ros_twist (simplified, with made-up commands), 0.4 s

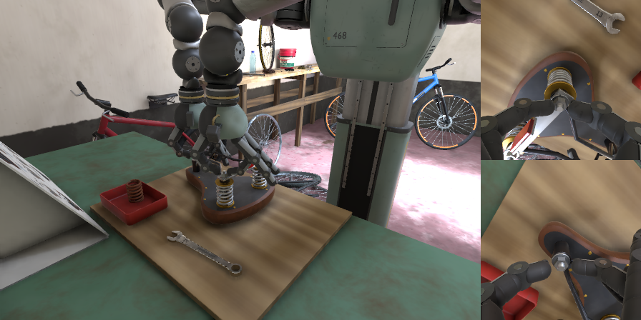R 459 -270 86, 1 0 -100, -67 74 -1, 19, tips 0 -19 129, 23 84 143, 0 18 131, -23 80 144. L 528 -102 117, -1 -2 -100, 48 -88 1, 13, tips 0 16 128, 23 -100 131, 0 -14 130, -23 -102 130. Base. Camera 891 248 368, -70 -59 -40, -65 76 0

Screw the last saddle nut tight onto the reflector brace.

right_twist: {linear: {x: 0.000, y: 0.000, z: 0.000}, angular: {x: 0.00, y: 0.00, z: 0.00}}
right_gripper: {position: 0.020}
right_thumb: {thumb_x: 0.000, thumb_y: 0.000, thumb_z: 0.000}
right_index: {index_x: 0.000, index_y: 0.026, index_z: -0.018}
right_middle: {middle_x: 0.000, middle_y: -0.002, middle_z: 0.000}
right_ring: {ring_x: 0.000, ring_y: 0.037, ring_z: -0.022}
left_twist: {linear: {x: -0.001, y: -0.001, z: 0.001}, angular: {x: 0.00, y: 0.01, z: 0.59}}
left_gripper: {position: 0.008}
left_thumb: {thumb_x: 0.000, thumb_y: -0.011, thumb_z: -0.001}
left_index: {index_x: 0.000, index_y: 0.000, index_z: 0.000}
left_middle: {middle_x: 0.000, middle_y: -0.007, middle_z: -0.001}
left_ring: {ring_x: 0.000, ring_y: 0.000, ring_z: 0.000}
cmd_vel: {linear: {x: 0.000, y: 0.000}, angular: {z: 0.000}}
